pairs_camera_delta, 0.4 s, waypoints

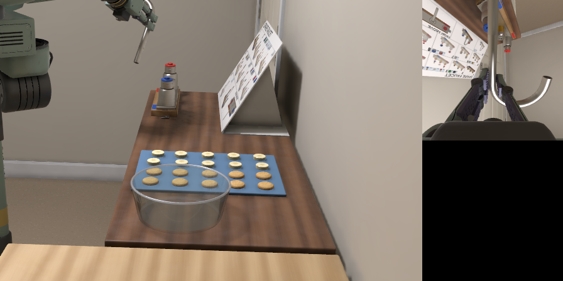R -180 -339 1760, 40 26 88, -87 -20 46, 15. Base. Camera 558, 5 -94 -33

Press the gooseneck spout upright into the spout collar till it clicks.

position x=+24 y=-46 z=+88 rotation rx=+20.0 ry=-16.1 rz=-12.8 grip=-9 | base forward=+0 left=+0 turn_left=+0.0
